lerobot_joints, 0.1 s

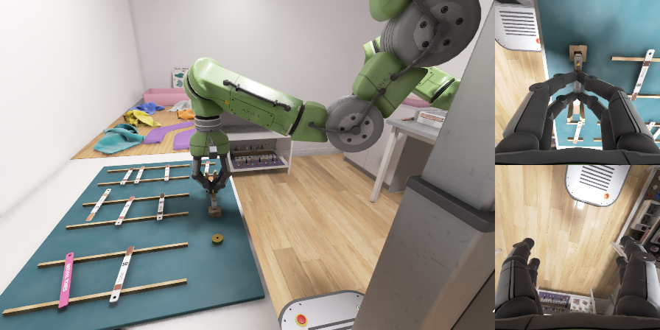R joints -26 -46 74 87 113 156 34, 332 -71 136, 0 0 -100, -28 96 0, 126, tips 18 -74 147, 18 74 147, -18 74 147, -18 -74 147. L joints 66 -42 56 94 126 140 -28, 189 439 69, 0 0 -100, -3 100 0, 0, tips 18 5 146, 18 -7 146, -18 -7 146, -18 7 146. Torso joints 750. Base. Camera -317 451 370, 88 -18 -44, -19 -98 2
{"right_j1.pos": -26.5, "right_j2.pos": -45.9, "right_j3.pos": 74.2, "right_j4.pos": 87.3, "right_j5.pos": 113.5, "right_j6.pos": 155.7, "right_j7.pos": 33.6, "right_grip.pos": 100, "right_thumb_x.pos": 18.4, "right_thumb_y.pos": -73.8, "right_thumb_z.pos": 146.7, "right_index_x.pos": 18.4, "right_index_y.pos": 73.7, "right_index_z.pos": 146.7, "right_middle_x.pos": -18.4, "right_middle_y.pos": 73.7, "right_middle_z.pos": 146.7, "right_ring_x.pos": -18.4, "right_ring_y.pos": -73.7, "right_ring_z.pos": 146.7, "left_j1.pos": 65.8, "left_j2.pos": -41.9, "left_j3.pos": 56.3, "left_j4.pos": 94.2, "left_j5.pos": 126.1, "left_j6.pos": 139.9, "left_j7.pos": -28.1, "left_grip.pos": 0, "left_thumb_x.pos": 18.4, "left_thumb_y.pos": 4.9, "left_thumb_z.pos": 145.8, "left_index_x.pos": 18.4, "left_index_y.pos": -7.3, "left_index_z.pos": 146.4, "left_middle_x.pos": -18.4, "left_middle_y.pos": -7.5, "left_middle_z.pos": 146.4, "left_ring_x.pos": -18.4, "left_ring_y.pos": 7.2, "left_ring_z.pos": 146.5, "t1.pos": 749.8, "forward.pos": 0.0, "left.pos": 0.0, "turn_left.pos": 0.0}

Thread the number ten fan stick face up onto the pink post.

{"right_j1.pos": -26.5, "right_j2.pos": -45.9, "right_j3.pos": 74.2, "right_j4.pos": 87.3, "right_j5.pos": 113.5, "right_j6.pos": 155.7, "right_j7.pos": 33.6, "right_grip.pos": 100, "right_thumb_x.pos": 18.4, "right_thumb_y.pos": -73.8, "right_thumb_z.pos": 146.7, "right_index_x.pos": 18.4, "right_index_y.pos": 73.6, "right_index_z.pos": 146.7, "right_middle_x.pos": -18.4, "right_middle_y.pos": 73.6, "right_middle_z.pos": 146.7, "right_ring_x.pos": -18.4, "right_ring_y.pos": -73.6, "right_ring_z.pos": 146.7, "left_j1.pos": 65.8, "left_j2.pos": -41.3, "left_j3.pos": 54.7, "left_j4.pos": 94.6, "left_j5.pos": 127.3, "left_j6.pos": 138.3, "left_j7.pos": -26.9, "left_grip.pos": 0, "left_thumb_x.pos": 18.4, "left_thumb_y.pos": -5.6, "left_thumb_z.pos": 140.7, "left_index_x.pos": 18.4, "left_index_y.pos": 10.1, "left_index_z.pos": 137.4, "left_middle_x.pos": -18.4, "left_middle_y.pos": 10.1, "left_middle_z.pos": 137.2, "left_ring_x.pos": -18.4, "left_ring_y.pos": -10.5, "left_ring_z.pos": 137.1, "t1.pos": 749.8, "forward.pos": -0.2, "left.pos": 0.0, "turn_left.pos": 0.0}
